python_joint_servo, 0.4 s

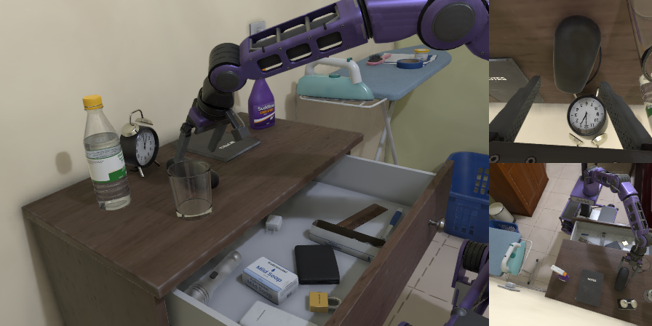R joints 43 60 -16 50 -14 47 53, 442 -650 936, -4 -57 -82, 100 -7 -1, 80. Torso joints 77. Camera 929 12 1271, -63 -66 -41, -70 71 -6
arm.servo_j([0.753, 1.042, -0.281, 0.865, -0.250, 0.829, 0.925])
arm.gripper.move(0.080)
torso.move(0.077)

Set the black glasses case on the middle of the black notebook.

arm.servo_j([0.766, 1.107, -0.280, 0.793, -0.246, 0.832, 0.926])
